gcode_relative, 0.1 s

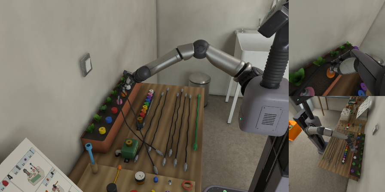R 724 -205 156, 58 18 -80, 31 -95 0, 0, tips 13 31 106, 21 43 106, 6 44 105, -8 35 52. Base. Camera 325 809 808, 22 -80 -56, -97 -24 -5

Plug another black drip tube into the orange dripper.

G91 G1 X0.3 Y0.2 Z0.7 A0.0 B0.1 C0.0 S19.1
M100 (thumb) -0.5 -2.8 -0.3
M100 (index) -1.6 0.6 -1.2
M100 (middle) 0.0 2.2 0.2
M100 (ring) 0.0 -0.3 1.0
